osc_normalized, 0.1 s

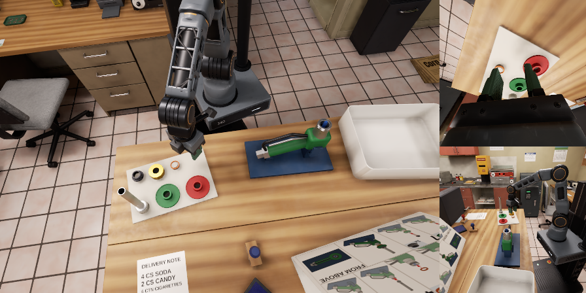R 369 -225 113, 0 1 -100, 86 51 1, 42. Base. Camera 730 -246 741, -46 15 -87, 39 92 -5

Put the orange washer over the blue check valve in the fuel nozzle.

[-0.027, -0.084, -0.072, -0.002, -0.004, -0.007, 0.11, 0.000, 0.000, 0.000]
